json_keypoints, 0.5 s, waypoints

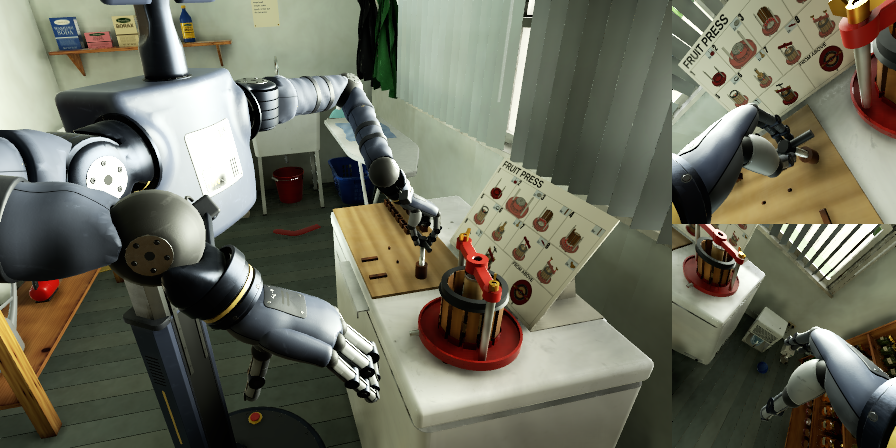R 430 -311 326, 0 0 -100, 87 50 0, 96, tips 15 -12 123, 21 106 124, 4 106 125, -13 107 122, -28 104 102. L 440 363 125, 0 -1 -100, -85 -53 0, 16, tips 15 -30 125, 24 -60 126, 6 -62 126, -9 -40 61, -21 -39 56. Base. Camera 579 -576 667, -33 82 -46, 93 35 -5
{"right": {"points": [430.8, -310.7, 445.6, 379.9, -339.5, 325.8, 480.6, -282.0, 325.3], "thumb": [14.9, -12.0, 123.1], "index": [21.1, 105.6, 124.2], "middle": [3.9, 106.3, 125.3], "ring": [-12.5, 106.7, 121.6], "little": [-28.2, 104.4, 102.2]}, "left": {"points": [440.3, 363.4, 244.8, 425.0, 353.3, 124.8, 455.7, 372.3, 124.8], "thumb": [15.1, -30.2, 124.5], "index": [24.3, -60.3, 125.5], "middle": [6.3, -62.2, 125.6], "ring": [-9.4, -40.2, 61.0], "little": [-20.5, -39.2, 55.6]}, "base": [0.0, 0.0, 0.000]}

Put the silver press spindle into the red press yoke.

{"right": {"points": [430.7, -310.7, 445.6, 379.8, -339.6, 325.9, 480.5, -282.0, 325.4]}, "left": {"points": [445.5, 355.1, 312.3, 436.6, 349.0, 192.4, 454.6, 359.8, 192.3], "thumb": [17.1, -50.3, 118.0], "index": [22.3, -50.8, 122.1], "middle": [5.7, -51.8, 121.1], "ring": [-10.0, -40.6, 57.7], "little": [-21.0, -40.3, 52.3]}}
